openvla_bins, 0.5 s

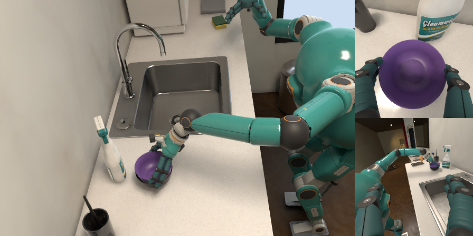R 280 -415 1468, -20 79 -58, -94 0 33, 126, tips 0 -75 146, 12 74 147, -12 74 147. L -82 163 1222, -53 67 52, -10 -66 74, 126, tips 0 70 147, 12 -69 146, -12 -80 143. Camera 1008, -12 -73 -67

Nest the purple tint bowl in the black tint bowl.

128 128 128 128 128 128 255 128 128 128 128 128 128 128 128 128 128 131 131 127 129 128 228 128 128 128 128 128 128 128 128 128
